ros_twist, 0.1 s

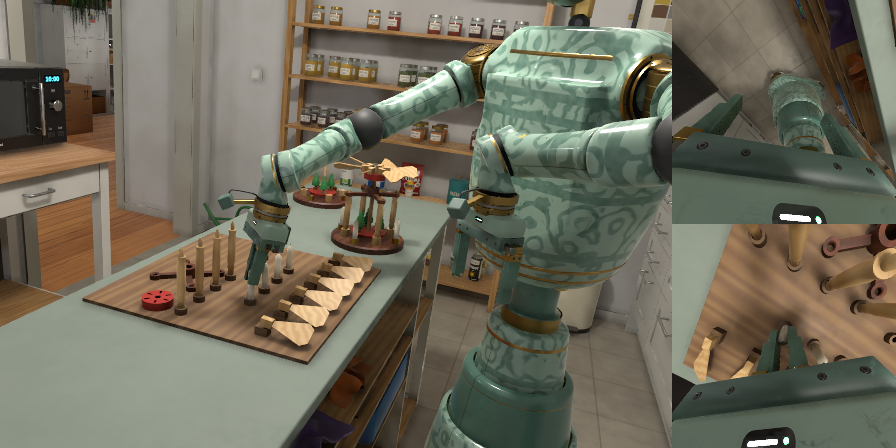R 599 -128 65, 22 1 -98, 3 -100 0, 12. L 298 163 160, -1 0 -100, 0 -100 0, 110. Base. Camera 879 836 504, -40 -86 -30, -92 39 10

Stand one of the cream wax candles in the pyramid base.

right_twist: {linear: {x: 0.001, y: 0.001, z: 0.130}, angular: {x: 0.00, y: 0.00, z: 0.00}}
right_gripper: {position: 0.010}
left_twist: {linear: {x: 0.000, y: 0.000, z: 0.000}, angular: {x: 0.00, y: 0.00, z: 0.00}}
left_gripper: {position: 0.110}
cmd_vel: {linear: {x: 0.000, y: 0.000}, angular: {z: 0.00}}
